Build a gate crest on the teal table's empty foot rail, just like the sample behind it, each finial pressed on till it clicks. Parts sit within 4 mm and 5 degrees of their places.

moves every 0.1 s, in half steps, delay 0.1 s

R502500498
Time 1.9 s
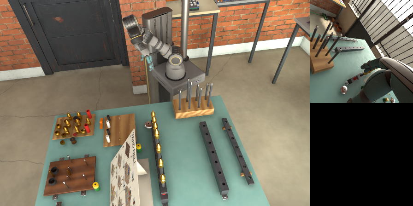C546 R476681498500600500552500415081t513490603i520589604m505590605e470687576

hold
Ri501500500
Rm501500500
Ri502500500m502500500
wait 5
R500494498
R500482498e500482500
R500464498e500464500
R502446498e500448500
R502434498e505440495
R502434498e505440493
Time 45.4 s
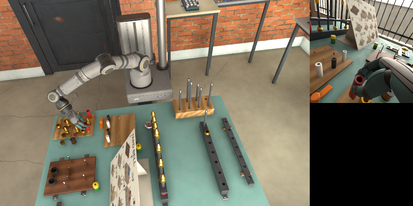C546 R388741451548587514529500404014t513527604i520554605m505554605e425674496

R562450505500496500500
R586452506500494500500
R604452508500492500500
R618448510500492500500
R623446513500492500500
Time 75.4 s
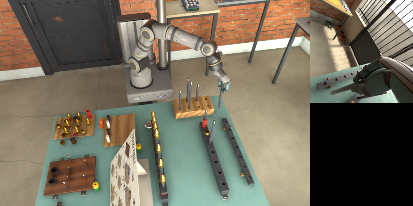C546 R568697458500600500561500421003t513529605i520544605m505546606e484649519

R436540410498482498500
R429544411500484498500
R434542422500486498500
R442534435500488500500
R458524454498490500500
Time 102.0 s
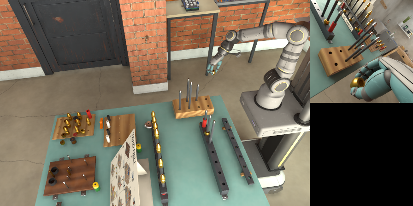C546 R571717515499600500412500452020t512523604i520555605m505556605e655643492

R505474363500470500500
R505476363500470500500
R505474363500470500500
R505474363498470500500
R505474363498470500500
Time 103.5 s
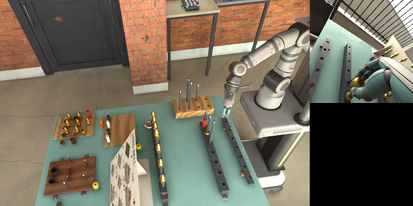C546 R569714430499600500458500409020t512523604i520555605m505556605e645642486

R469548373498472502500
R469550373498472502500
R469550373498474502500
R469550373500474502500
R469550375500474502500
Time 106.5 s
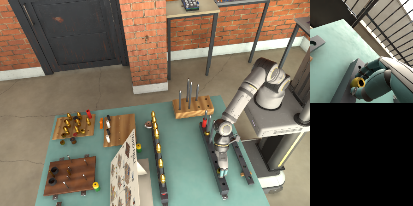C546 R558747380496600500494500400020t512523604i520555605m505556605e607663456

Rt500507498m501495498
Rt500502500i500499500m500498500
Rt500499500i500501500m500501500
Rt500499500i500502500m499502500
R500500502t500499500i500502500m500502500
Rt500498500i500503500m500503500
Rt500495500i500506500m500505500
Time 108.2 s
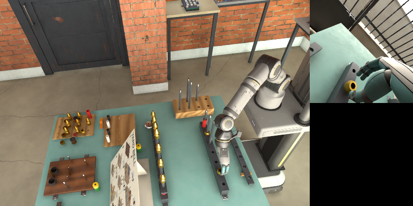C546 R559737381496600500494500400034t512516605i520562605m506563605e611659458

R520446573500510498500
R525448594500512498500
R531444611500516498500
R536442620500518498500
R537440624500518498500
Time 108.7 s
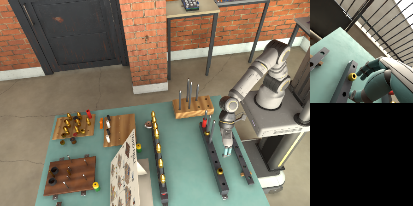C546 R564725400497600500484499401034t512516605i520562605m506563605e623647471

R537440626500518498500
R535440626500518498500
R535440626500518498500
R531444625502518498500
R523448626503518496500
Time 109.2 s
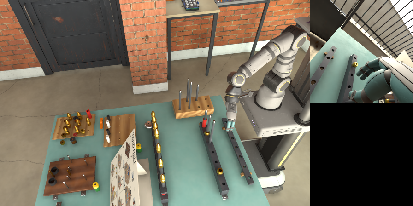C546 R572713426497600499472499404034t512516605i520562605m506563605e645642485

R507458626503518496500e567506542
R491468626501518496500e544506530
R469484625500518498500
R450496626500520498500
R436504624502520498500
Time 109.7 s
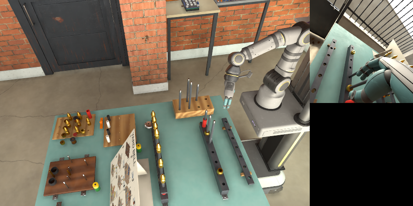C546 R570707452498600500459499409034t512516605i520562605m506563605e653643491

R430508626502520498500
R428510623502520498500
R428512623500520498500
R429512621500520498500
R431510618500518498500
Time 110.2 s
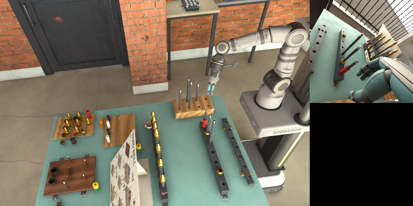C546 R556709477500600500447500415034t512516605i520562605m506563605e641642488

R439510605502516500500
R449508588502514500500
R463506564502510500500
R476502541500508500500
R487502522
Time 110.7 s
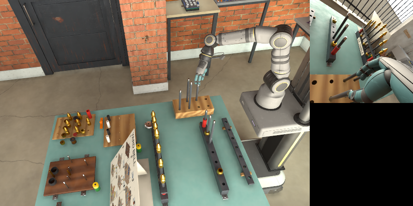C546 R546710495501600501439501421034t512516605i520562605m506563605e629644487

hold
hold
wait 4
R498500498
hold
hold
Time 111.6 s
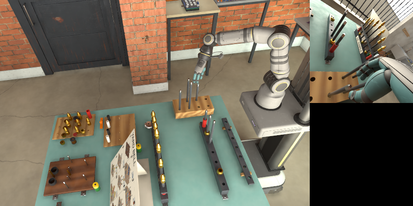C546 R545711496501600500438501421034t512516605i520562605m506563605e628644487

hold
R500500500
hold
R500502500
R500510500
R500526502
R500552502
R500576502
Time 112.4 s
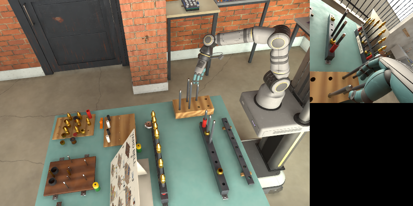C546 R545713496501600501438501421034t512516605i520562605m506563605e627645487

R500592502
R500594502500500502500
R500578500
R500554500
R500530500
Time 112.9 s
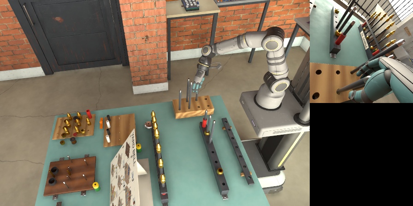C546 R545731496500600500438500421034t512516605i520562605m506563605e620647487

hold
hold
hold
hold
Rt501506500i500495500m500495500
R498498502
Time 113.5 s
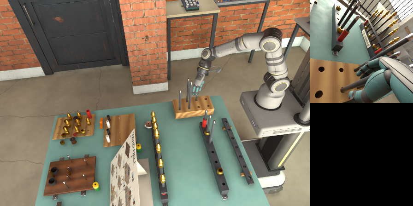C546 R545733496500600500438500421032t512517605i520561605m506562605e620647487

Rt500506500i500495500m500494500
Rt500505500i500495500m500494500
R500500502t500505500i500495500m500494500
Rt500504500i500495500m500494500
Rt500505500i500495500m500494500
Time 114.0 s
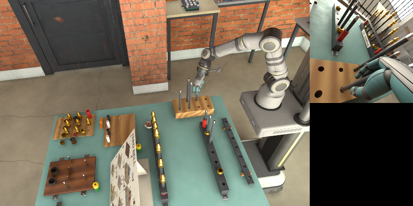C546 R545733496500600500438500421014t513526605i520553605m506552606e619647487

Rt500505500i500495500m500494500
Rt500505500i500495500
Rt500505498i499498499m499497498
Rt500509496i499497498m499496497
Rt501510496i499497498m499495497
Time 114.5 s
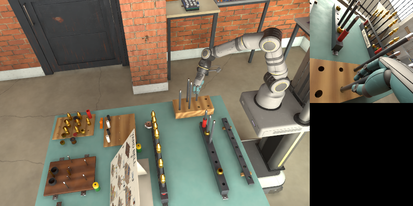C546 R545733496500600500438500421005t513530604i520548605m505548605e619647487

Rt500509497
hold
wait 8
Rt500510497
hold
hold
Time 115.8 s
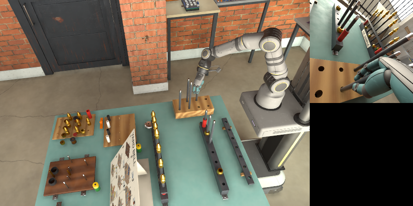C546 R545733496500600500438500421004t513532604i520548604m505548605e619647487

hold
hold
Ri499496499
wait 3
R500488500
R500472500
R500442500
R502416498
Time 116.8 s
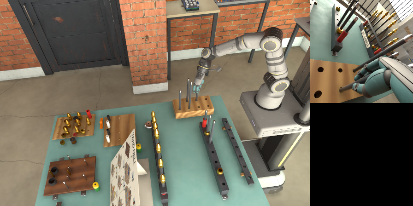C546 R545730496500600500438500421004t513532604i520548605m505548605e621646487

R506400487
R510398471
R518414444498498500500
R523432420
R530450397
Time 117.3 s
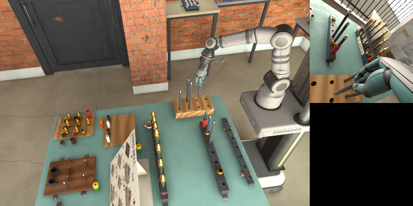C546 R548711488499600500439500421004t513532604i520548605m505548605e633643487

R537456382500498500500
R540460372
R540458368500496500500
R540460368
R540458368498496500500
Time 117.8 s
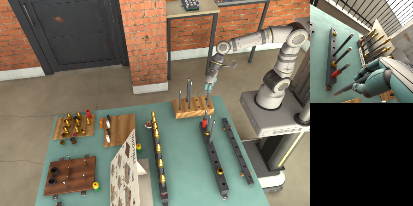C546 R556702462499600500440500420004t513532604i520548605m505548605e646642488

R540460368
R536464368
R531474367498498500500
R523486366498496500500
R513504364
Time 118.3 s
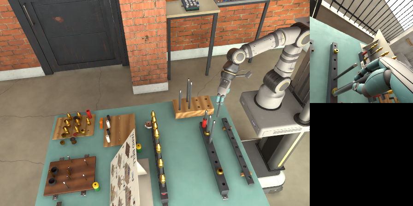C546 R563696434499600500441500419004t513532604i520548605m505548605e648642487

R505518365
R497532364498498500500
R493538364498498500500
R489542363498496500500
R489542363
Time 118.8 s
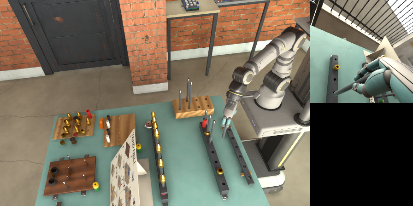C546 R563702405500600500443500418004t513532604i520548605m505548605e635643478

R486544365
R488544365498498502500
R488546371
R488548379498498502500
R490552400
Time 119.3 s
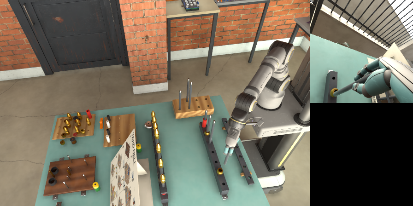C546 R561711377500600499444499417004t513532604i520548605m505548605e621651462

R491552422498498500500
R492546453
R495536475
R497522492
hold
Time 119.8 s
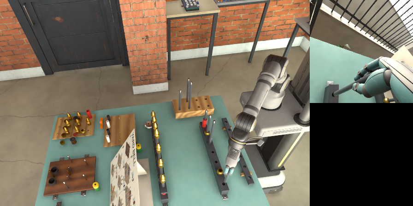C546 R560720366500600499445499416004t513532604i520548605m505548605e616658454

hold
hold
hold
hold
hold
R499496504
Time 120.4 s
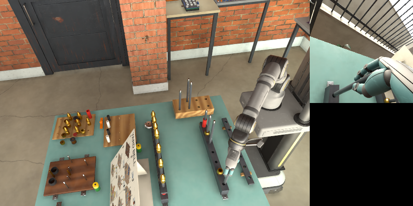C546 R560721366500600498445499416004t513532604i520548605m505548605e616658453

hold
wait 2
R496504501
R492510501
R490514501
R492514501
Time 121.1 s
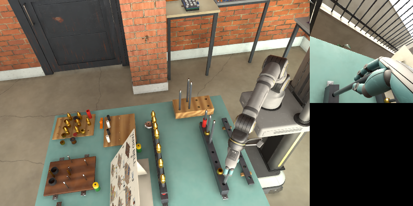C546 R560722366500600498445499416004t513532604i520548605m505548605e615659453

R496512501
R498512502
R500508502
hold
hold
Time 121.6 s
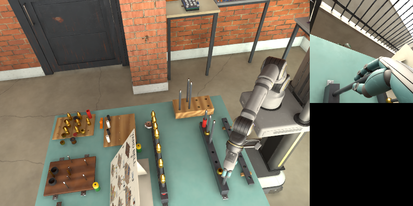C546 R559725366500600498445499416004t513532604i520548605m505548605e615659453

hold
R500504502
R501514504
R503532505
R505542507
R505542507
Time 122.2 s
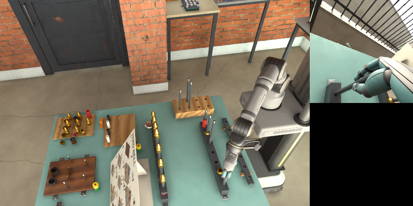C546 R559728366500600498445499416004t513532604i520548605m505548605e614660452

R505532505
R503518505
hold
hold
hold
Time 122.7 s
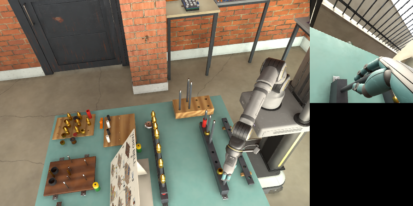C546 R560734367500600498445499416004t513532604i520548605m505548605e614660452

Rt500507498i499497499m500496498
Rt500502499i500499499m500499499
Rt500499500i500501500m500501500
Rt500499500i500501500m500501500
Rt500498500i500502500m500502500
Rt500498500i500503500m500502500
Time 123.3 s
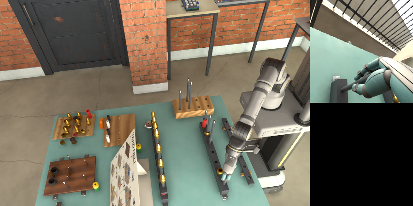C546 R560734367500600498445499416008t513530604i520550605m505550605e614660452

Rt500494500i500506500m500506500
Rt500489500i500511500m500510500
Rt500484500i500512501m500515500
Rt500482500i500515501m500517500
Rt500481500i500518500m500514500
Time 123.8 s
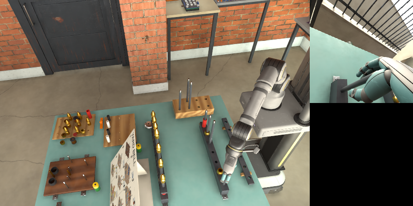C546 R560734367500600498445499416039t513514605i520565606m505566605e614660452

Rt500483500i500520500m501518500
Rt500485500i500518499m501519500
hold
Ri500502499m500499499
Rt500509500i500491501m500489500
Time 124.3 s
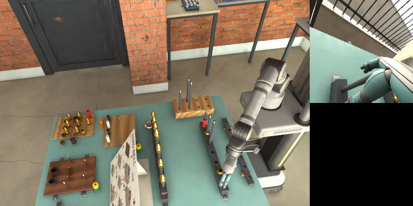C546 R560734367500600498445499416081t513493604i520587605m506587605e614660452

Rt500512500i500487501m500488500
Rt499511500i500488500m500488500
Rt499509500i500490500m500488500
Rt500504500i500490500m500495500
Rt500504500i500496500m500495500
